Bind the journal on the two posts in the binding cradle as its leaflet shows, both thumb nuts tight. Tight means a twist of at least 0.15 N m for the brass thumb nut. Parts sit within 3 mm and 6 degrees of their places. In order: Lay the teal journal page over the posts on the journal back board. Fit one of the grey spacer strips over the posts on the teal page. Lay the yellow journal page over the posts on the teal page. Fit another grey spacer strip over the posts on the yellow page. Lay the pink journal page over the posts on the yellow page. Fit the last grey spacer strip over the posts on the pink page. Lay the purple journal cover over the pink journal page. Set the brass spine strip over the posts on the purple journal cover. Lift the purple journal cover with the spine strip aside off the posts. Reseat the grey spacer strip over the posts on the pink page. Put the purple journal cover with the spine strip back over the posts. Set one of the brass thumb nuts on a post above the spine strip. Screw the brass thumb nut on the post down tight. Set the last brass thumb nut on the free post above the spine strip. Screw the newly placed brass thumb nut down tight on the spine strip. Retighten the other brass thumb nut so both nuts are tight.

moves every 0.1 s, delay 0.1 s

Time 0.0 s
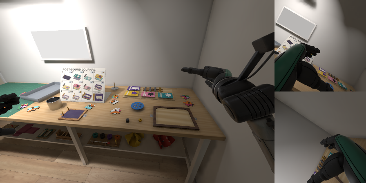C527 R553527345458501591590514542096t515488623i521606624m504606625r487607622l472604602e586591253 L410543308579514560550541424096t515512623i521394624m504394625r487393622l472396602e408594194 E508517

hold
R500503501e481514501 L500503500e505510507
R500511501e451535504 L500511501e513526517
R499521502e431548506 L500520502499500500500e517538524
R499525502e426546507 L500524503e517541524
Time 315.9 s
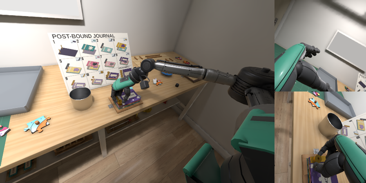C540 R491597342500600500400500498012t516529624i515566625m506545569r490542562l479540556e591538311 L381540220517514598589541479096t515512623i521394624m504394625r487393622l472396602e454602154 E463529

Rt488502500i511498500
Rt485506500i513494500
Rt489508500i510493500
Rt498509500i503491499
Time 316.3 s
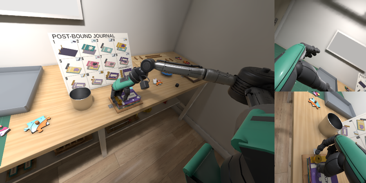C540 R491597342500600500400500498009t502531624i527564625m506545569r490542562l479540556e591538311 L381540220517514598589541479096t515512623i521394624m504394625r487393622l472396602e454602154 E463529

Rt507512499i496488497
R500500500t511513498i493487496
Rt511508499i494491497
Rt511507499
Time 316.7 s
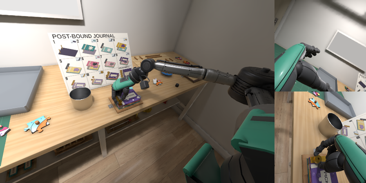C540 R491597342500600500400500498000t503538624i527558625m506545569r490542562l479540556e591538311 L381540220517514598589541479096t515512623i521394624m504394625r487393622l472396602e454602154 E463529

Rt512508498i496491496
Rt512509497i495490495
Rt512510496i494490495
Rt512511496i494489495
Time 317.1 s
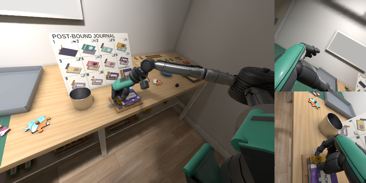C540 R491597342500600500400500498003t506535624i524560625m506545569r490542562l479540556e591538311 L381540220517514598589541479096t515512623i521394624m504394625r487393622l472396602e454602154 E463529

Rt511512496
Rt510514495i497487496
Rt509515495i499487496
Rt504500499i498501500
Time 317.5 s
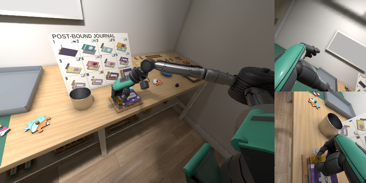C540 R491597342500600500400500498007t513531624i516562625m506545569r490542562l479540556e591538311 L381540220517514598589541479096t515512623i521394624m504394625r487393622l472396602e454602154 E463529

Rt502497500i499504500
Rt501496500i500505500
Rt497497500i503503500
Rt490500500i508500500
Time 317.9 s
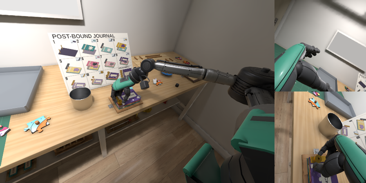C540 R491597342500600500400500498013t516528624i515567625m506545569r490542562l479540556e591538311 L381540220517514598589541479096t515512623i521394624m504394625r487393622l472396602e454602154 E463529

Rt485504500i512495500
Rt486507500i512493500
Rt494509499i506492499
Rt504511499i498490498
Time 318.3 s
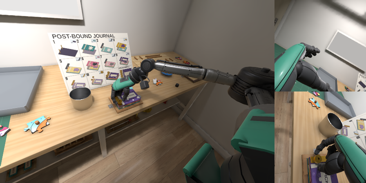C540 R491597342500600500400500498007t500532624i529562625m506545569r490542562l479540556e591538311 L381540220517514598589541479096t515512623i521394624m504394625r487393622l472396602e454602154 E463529

Rt511513498i494487496
Rt513508499i494490497
hold
Ri495490496
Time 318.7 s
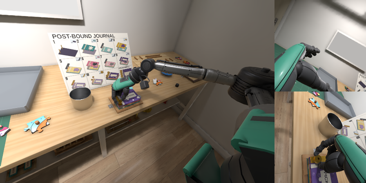C540 R491597342500600500400500498000t504537624i527558625m506545569r490542562l479540556e591538311 L381540220517514598589541479096t515512623i521394624m504394625r487393622l472396602e454602154 E463529

Rt511509498i495490496
Rt512510497i494490496
Rt512511496i494489495
Rt513512495i495489495
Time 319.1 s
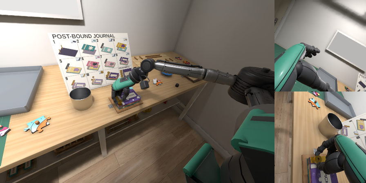C540 R491597342500600500400500498004t506534624i522561626m506545569r490542562l479540556e591538311 L381540220517514598589541479096t515512623i521394624m504394625r487393622l472396602e454602154 E463529

Ri496488495
Rt511515495
Rt505500500i498500500
Rt503498500i499503500
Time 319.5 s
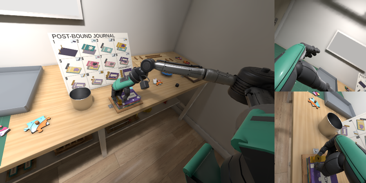C540 R491597342500600500400500498007t514532624i515563625m506545569r490542562l479540556e591538311 L381540220517514598589541479096t515512623i521394624m504394625r487393622l472396602e454602154 E463529

Rt502496500i500505500
Rt500497500
Rt493499500i506501500
Rt487503500i511497500
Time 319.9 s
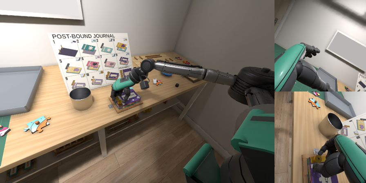C540 R491597342500600500400500498014t515528624i516568625m506545569r490542562l479540556e591538311 L381540220517514598589541479096t515512623i521394624m504394625r487393622l472396602e454602154 E463529

Rt485507500i513493500
Rt491508499i509492499
Rt500510499i501491499
Rt508512498i495488497
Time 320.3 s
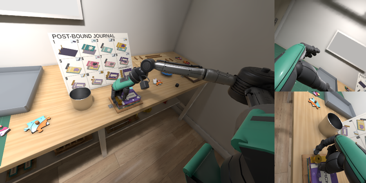C540 R491597342500600500400500498003t500534624i530560625m506545569r490542562l479540556e591538311 L381540220517514598589541479096t515512623i521394624m504394625r487393622l472396602e454602154 E463529

R500500500t511513498i493487496
Rt512508499i495490496
Ri495490496
Rt512508498i495490496
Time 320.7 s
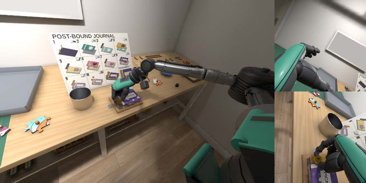C540 R491597342500600500400500498000t504537624i527558625m506545569r490542562l479540556e591538311 L381540220517514598589541479096t515512623i521394624m504394625r487393622l472396602e454602154 E463529

Rt512509497i494490496
Rt512510496i494489495
Ri494489495
Rt510513495
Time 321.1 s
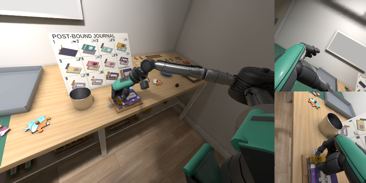C540 R491597342500600500400500498005t509533624i521561625m506545569r490542562l479540556e591538311 L381540220517514598589541479096t515512623i521394624m504394625r487393622l472396602e454602154 E463529

Rt509514495i497487496
Rt508515495
Rt503499500i499502500
Rt501496500i499505500
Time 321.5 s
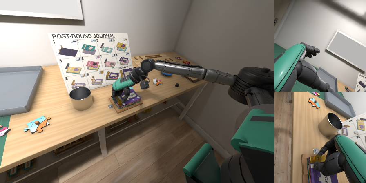C540 R491597342500600500400500498007t515532624i515563625m506545569r490542562l479540556e591538311 L381540220517514598589541479096t515512623i521394624m504394625r487393622l472396602e454602154 E463529

Rt500496500
Rt495497500i503503500
Rt489501500i510499500
Rt486505500i514495500
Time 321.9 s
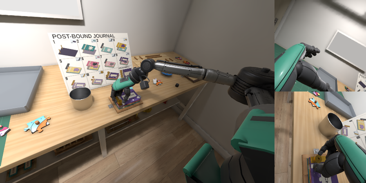C540 R491597342500600500400500498014t513527624i517567625m506545569r490542562l479540556e591538311 L381540220517514598589541479096t515512623i521394624m504394625r487393622l472396602e454602154 E463529

Rt488507500i512493500
Rt496509499i504492499
Rt505512498i497489497
Rt511514498i493486496
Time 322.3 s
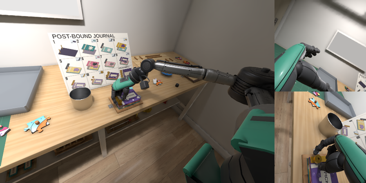C540 R491597342500600500400500498001t501536624i529559625m506545569r490542562l479540556e591538311 L381540220517514598589541479096t515512623i521394624m504394625r487393622l472396602e454602154 E463529

Rt512508499i494490497
hold
Rt511508498i495491496
Rt512509498i495491496
